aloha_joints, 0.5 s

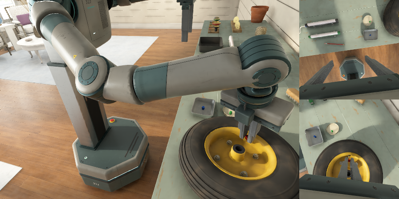R joints 65 36 -36 54 -113 96 128, 783 -412 93, 16 30 -94, 84 -54 -3, 10. L joints 93 13 -74 98 95 -106 86, 557 -16 253, 0 0 -100, 0 -100 0, 128. Torso joints 694. Camera 657 -816 469, -28 77 -57, 95 30 -7
[1.616, 0.226, -1.290, 1.703, 1.653, -1.853, 1.496, 1.00, 1.141, 0.631, -0.626, 0.949, -1.977, 1.668, 2.243, 0.08, 0.694]

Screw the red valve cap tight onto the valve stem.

[1.616, 0.226, -1.290, 1.703, 1.652, -1.853, 1.496, 1.00, 1.129, 0.609, -0.569, 0.937, -2.026, 1.693, 2.861, 0.06, 0.694]
